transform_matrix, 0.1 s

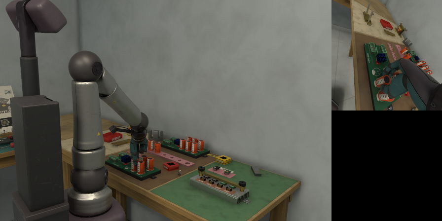R 359 198 58, 0 0 -100, 55 84 1, 21, tips 14 26 124, 26 62 126, 6 62 124, -10 43 56, -22 42 51. Base. Camera -333 -884 574, 60 77 -22, 79 -62 2
matrix: -0.838 0.546 0.004 0.359 0.546 0.838 0.005 0.198 -0.001 0.006 -1.000 0.058; gripper: 0.021; thumb: 0.014 0.026 0.124; index: 0.026 0.062 0.126; middle: 0.006 0.062 0.124; ring: -0.010 0.043 0.056; little: -0.022 0.042 0.051
base: 0.000 0.000 0.000

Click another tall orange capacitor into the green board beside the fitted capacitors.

matrix: -0.839 0.544 0.000 0.359 0.544 0.839 0.000 0.199 0.000 0.000 -1.000 0.061; gripper: 0.026; thumb: 0.014 0.023 0.124; index: 0.026 0.065 0.126; middle: 0.006 0.065 0.124; ring: -0.011 0.043 0.056; little: -0.021 0.041 0.051
